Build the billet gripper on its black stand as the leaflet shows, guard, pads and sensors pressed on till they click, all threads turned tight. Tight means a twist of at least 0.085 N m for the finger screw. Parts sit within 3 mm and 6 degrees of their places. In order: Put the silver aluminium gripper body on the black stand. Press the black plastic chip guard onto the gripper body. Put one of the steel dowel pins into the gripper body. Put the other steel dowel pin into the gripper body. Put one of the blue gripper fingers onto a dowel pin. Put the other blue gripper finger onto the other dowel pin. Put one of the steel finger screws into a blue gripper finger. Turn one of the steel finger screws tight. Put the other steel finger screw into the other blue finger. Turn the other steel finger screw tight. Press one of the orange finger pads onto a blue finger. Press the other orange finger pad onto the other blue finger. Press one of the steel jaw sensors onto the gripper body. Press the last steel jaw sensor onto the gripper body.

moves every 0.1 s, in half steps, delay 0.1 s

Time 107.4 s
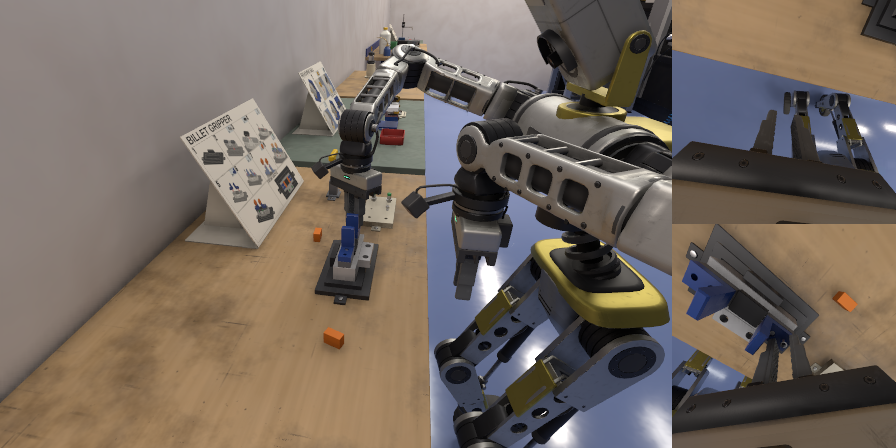C529 R509604448500600500426500568017e542529510 L545590369500600500518500598021e575536304

R500500500500386500500e498510504
R500500500500386500500
R500500500500388500500
R500500500500388500500
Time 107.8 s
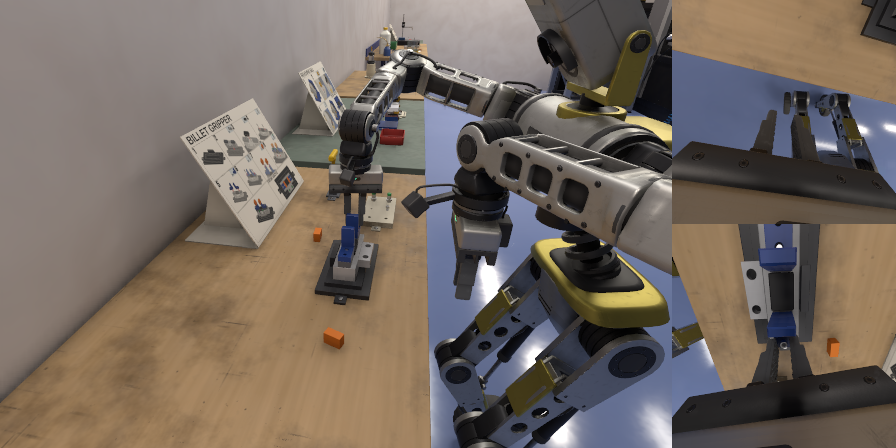C529 R509604448500600500400500490017e541532511 L545590369500600500518500598021e575536304

R500500500500386500500
R500500500500386500500e499510501
R500500500500388500500
R500500500500388500500
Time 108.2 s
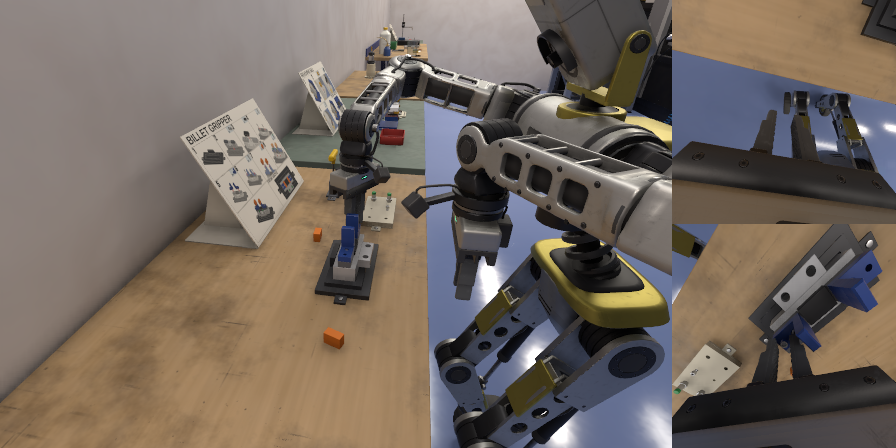C529 R509604448500600500440500420017e541535512 L545590369500600500518500598021e575536304

R500500500500386500500e499508501
R500500500500386500500
R500500500500386500500
R500502500500388500500
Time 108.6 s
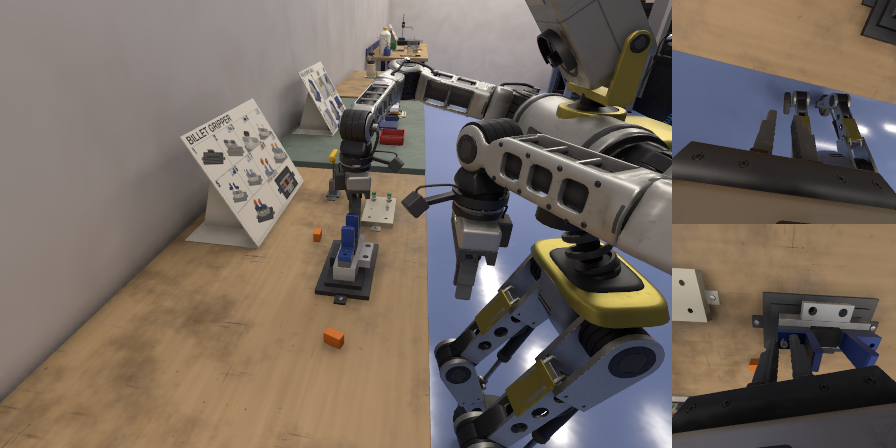C529 R509604448500600500520500402017e541537512 L545590369500600500518500598021e575536304

R500500500500396500500e499504499
R500500500501434499500
R500500500500474500500
hold
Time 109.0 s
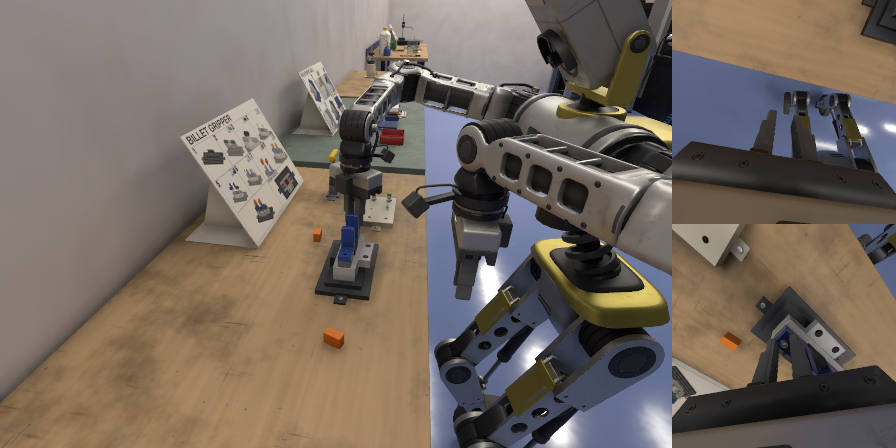C529 R509604448500600500572500431017e540539512 L545590369500600500518500598021e575536304

R500500500500500500483
hold
R500500500
hold
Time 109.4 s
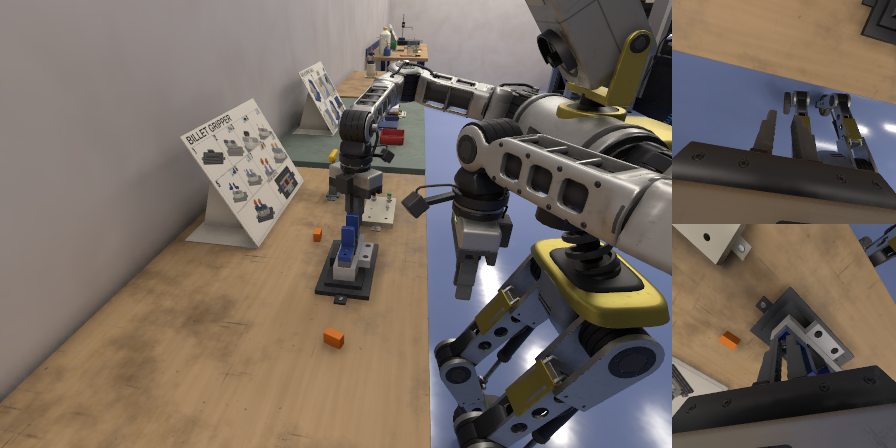C529 R509604448500600500573500431009e540539512 L545590369500600500518500598021e575536304

R500500500500508500500
R500500500500546500500
R500500500500588500500
R500500500500610500500
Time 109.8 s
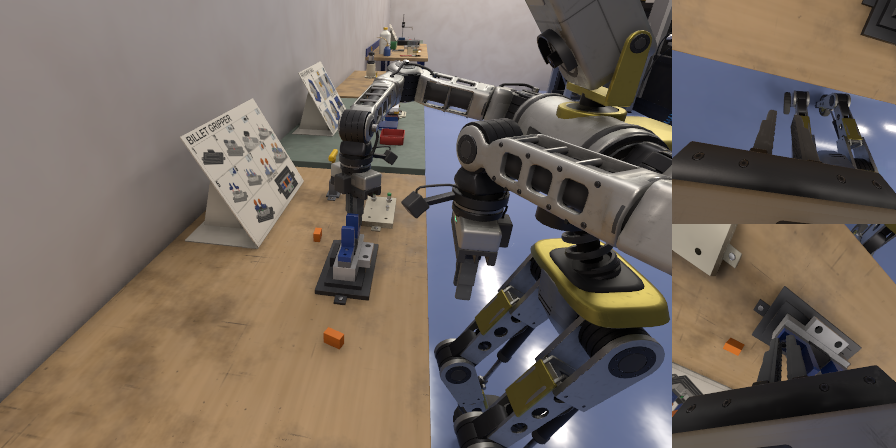C529 R509604448500600500555500416009e540539512 L545590369500600500518500598021e575536304

R500500500500614500500e500488494
R500500500500614500500
R500500500500612500500
R500500500500612500500
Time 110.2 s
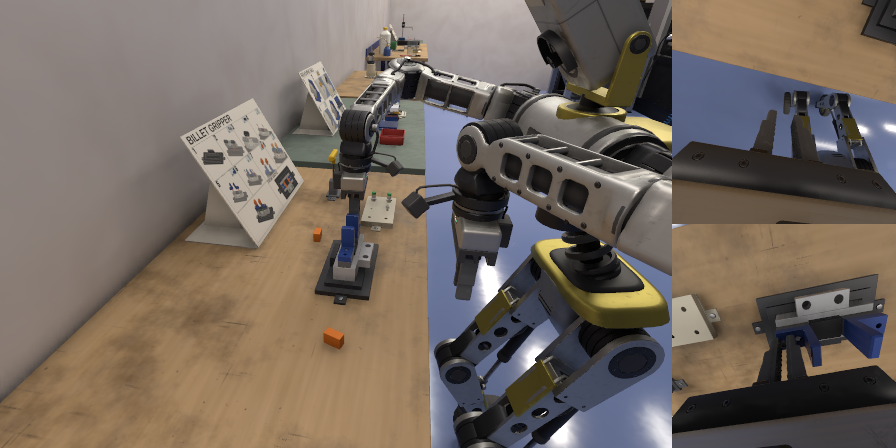C529 R509604448500600500475500403009e541537512 L545590369500600500518500598021e575536304

R500500500500614500500e502484496
R500500500500614500500
R500500500500614500500
R500500500500614500500
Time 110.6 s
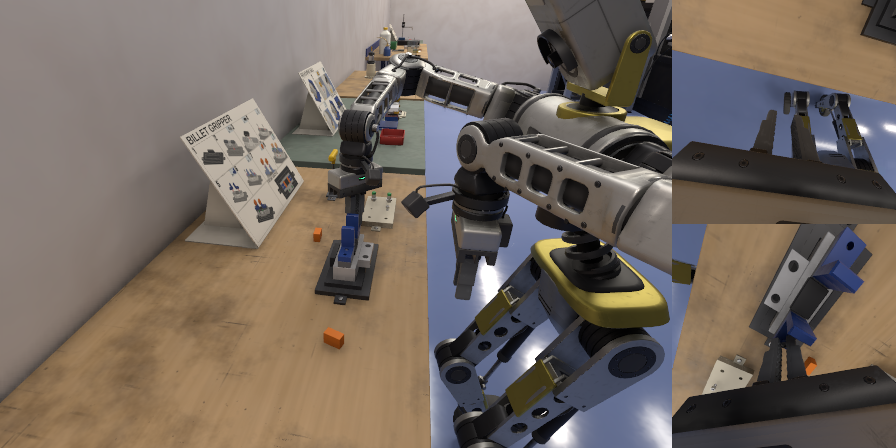C529 R509605448500600500411500454008e541534511 L545590369500600500518500598021e575536304

R500500500500612500500e502484493
R500500500500612500500
R500500500500614500500
R500500500500614500500
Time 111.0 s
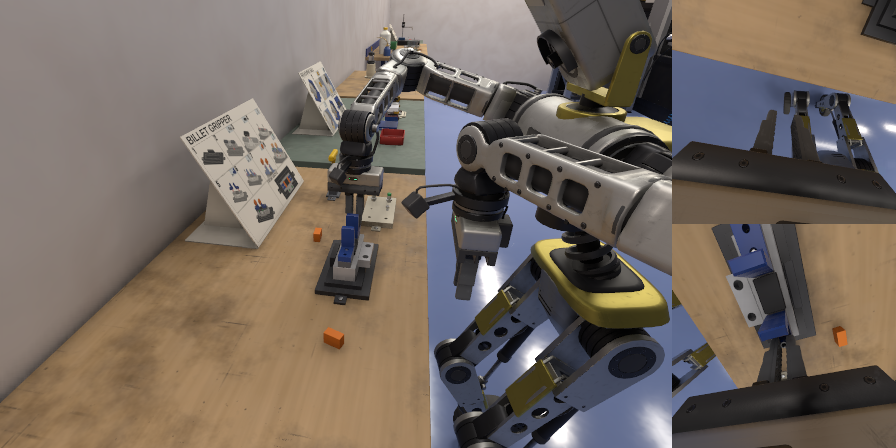C529 R509605448500600500406500535008e541532510 L545590369500600500518500598021e575536304

R500500500500614500500e502482490
R500500500500614500500
R500500500500612500500
R500500500500612500500
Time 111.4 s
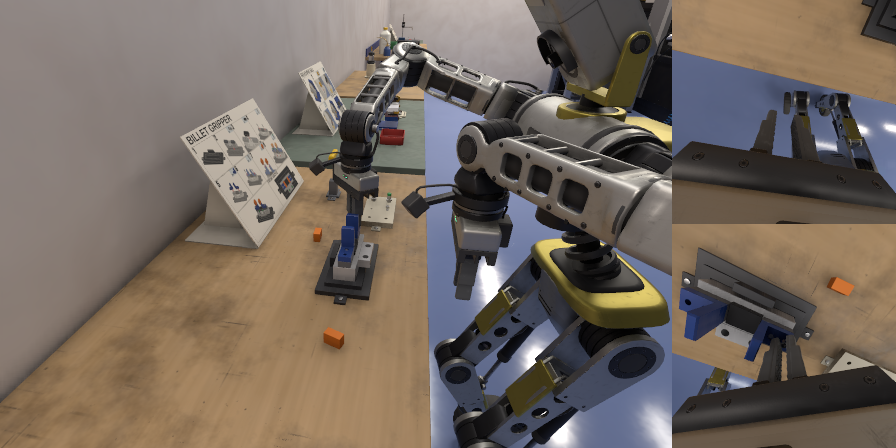C529 R509605448500600500464500593008e542528509 L545590369500600500518500598021e575536304

R500500500500614500500e503480489
R500500500500614500500
R500500500500614500500
R500500500500614500500
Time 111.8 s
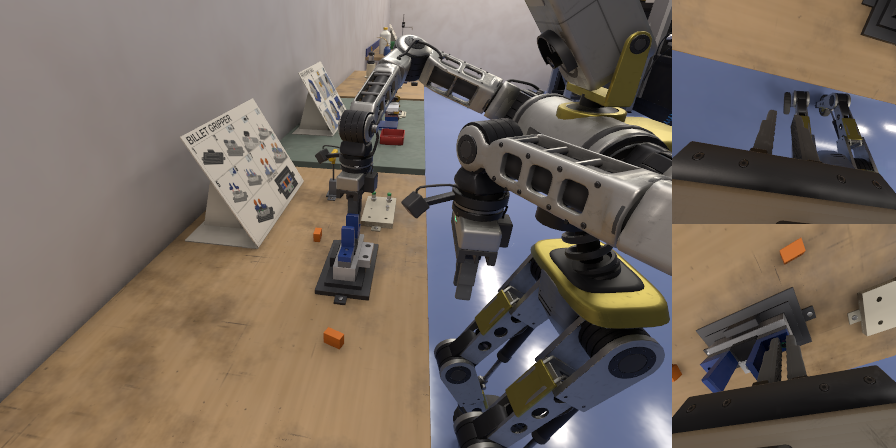C529 R509605448500600500545500589008e542525507 L545590369500600500518500598021e575536304

R500500500500614500500e506476486
R500500500500612500500
R500500500500612500500
R500500500500614500500
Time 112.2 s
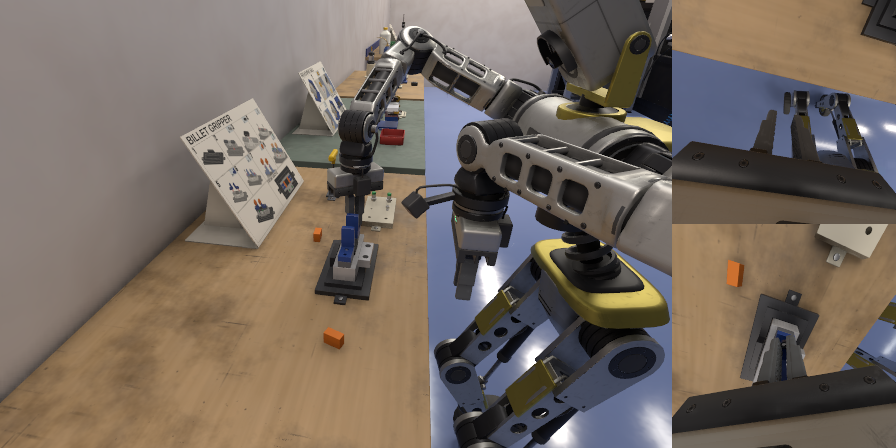C529 R509605448500600500596500527008e543520504 L545590369500600500518500598021e575536304

R500500500500606500500
R500500500500566500500
R500500500500524500500
hold
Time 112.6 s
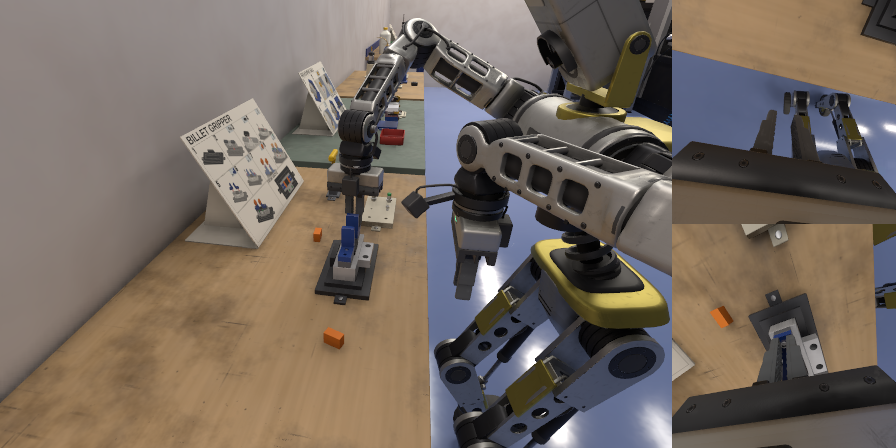C529 R509605448500600500594500467008e545516501 L545590369500600500518500598021e575536304

hold
R500500500500500500510
R500500500500500500508
hold
hold
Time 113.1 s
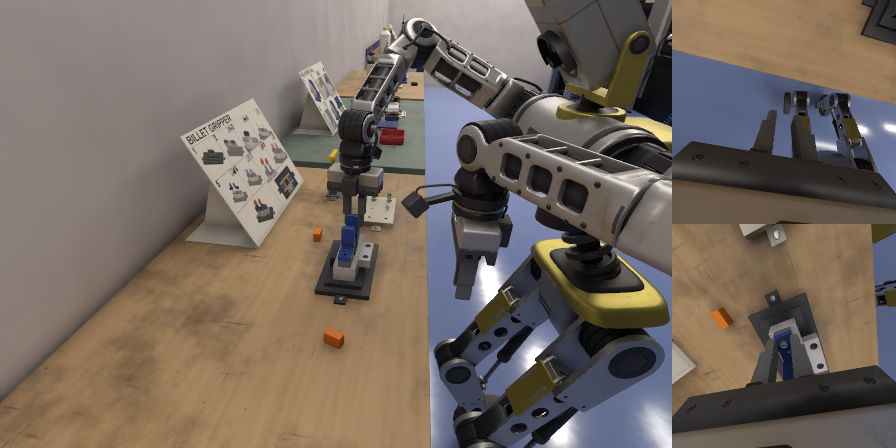C529 R509605448500600500594500466016e545516501 L545590369500600500518500598021e575536304

R500500500500492500500
R500500500500456500500
R500500500500418500500
R499500501500398500500
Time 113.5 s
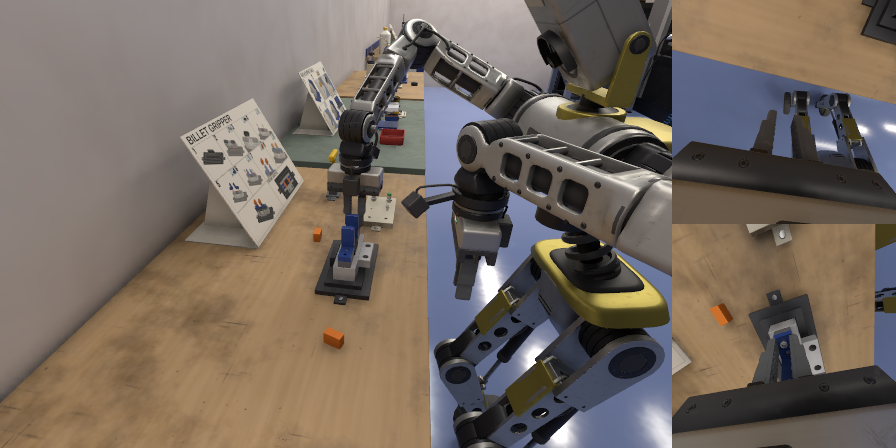C529 R509605448500600500598500479016e544517502 L545590369500600500518500598021e575536304

R499500501500394500500e495518513
R500500500500394500500
R500500500500394500500
R500500500500394500500
